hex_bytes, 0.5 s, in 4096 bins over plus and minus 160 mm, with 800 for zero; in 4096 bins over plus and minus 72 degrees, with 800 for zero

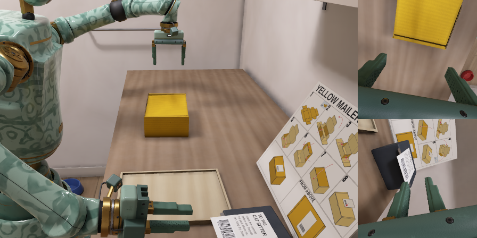R 13 425 509, 98 14 15, 13 -99 3, 26. L -37 329 1324, -1 100 1, -100 -1 -2, 100. Base. Camera 542, 0 40 92, 100 -1 0

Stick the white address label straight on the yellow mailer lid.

8096F0B0A820802800C3E80080080080080080017E800800800
